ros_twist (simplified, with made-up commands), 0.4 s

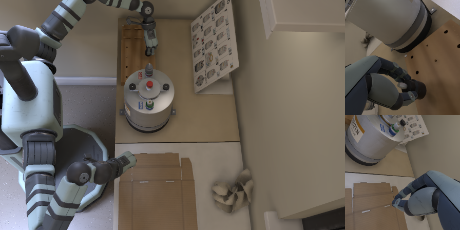R 361 -263 1047, 0 0 -100, 83 56 0, 0, tips 13 37 104, 14 46 105, 5 37 57, -8 35 50. L 521 334 860, -1 -1 -100, -20 98 -1, 18, tips 13 -22 104, 20 -53 105, 6 -54 105, -8 -34 49. Base. Camera 372 -599 2264, 14 38 -91, 99 -14 9

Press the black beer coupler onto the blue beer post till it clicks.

right_twist: {linear: {x: 0.000, y: 0.000, z: 0.000}, angular: {x: 0.00, y: 0.00, z: 0.00}}
right_gripper: {position: 0.000}
right_thumb: {thumb_x: 0.000, thumb_y: 0.000, thumb_z: 0.000}
right_index: {index_x: 0.000, index_y: 0.000, index_z: 0.000}
right_middle: {middle_x: 0.000, middle_y: 0.000, middle_z: 0.000}
right_ring: {ring_x: 0.000, ring_y: 0.000, ring_z: 0.000}
left_twist: {linear: {x: -0.080, y: -0.096, z: 0.183}, angular: {x: 0.02, y: -0.01, z: 0.00}}
left_gripper: {position: 0.003}
left_thumb: {thumb_x: -0.002, thumb_y: -0.005, thumb_z: -0.002}
left_index: {index_x: 0.000, index_y: 0.002, index_z: 0.000}
left_middle: {middle_x: -0.002, middle_y: 0.003, middle_z: 0.000}
left_ring: {ring_x: 0.000, ring_y: -0.002, ring_z: -0.003}
cmd_vel: {linear: {x: 0.000, y: 0.000}, angular: {z: 0.000}}
